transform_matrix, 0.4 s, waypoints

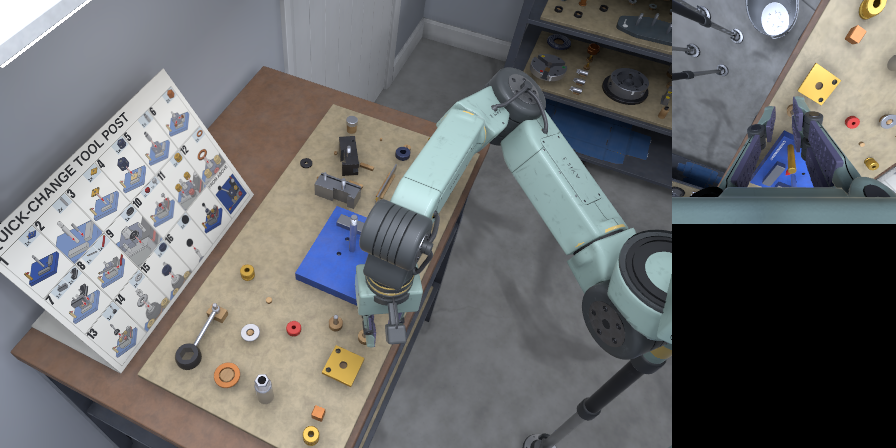R 544 164 102, -1 0 -100, 83 56 0, 22. Base. Camera 421 551 906, 28 -53 -80, -87 -48 1
matrix: -0.555 0.832 -0.007 0.544 0.832 0.555 0.003 0.164 0.006 -0.004 -1.000 0.102; gripper: 0.022
base: 0.000 0.000 0.000

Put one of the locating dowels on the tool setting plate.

matrix: -0.430 0.903 0.005 0.577 0.903 0.430 0.000 0.146 -0.002 0.005 -1.000 0.078
